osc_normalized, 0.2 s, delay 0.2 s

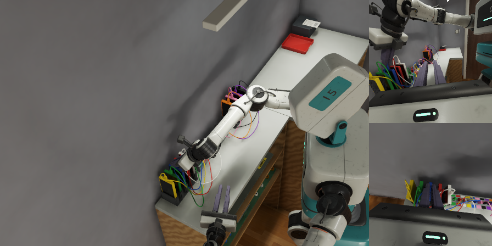R 651 20 182, 61 -23 -75, -36 -93 -1, 7. L 428 118 186, 0 -100 0, -100 0 0, 19. Base. Camera 235 1018 1544, 23 -65 -72, -97 -22 -11

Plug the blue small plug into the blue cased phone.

[-0.006, -0.004, -0.031, 0.000, 0.000, 0.000, 1.00, 0.000, 0.000, 0.000, 0.000, 0.000, 0.000, 0.71, 0.000, 0.000, 0.000]
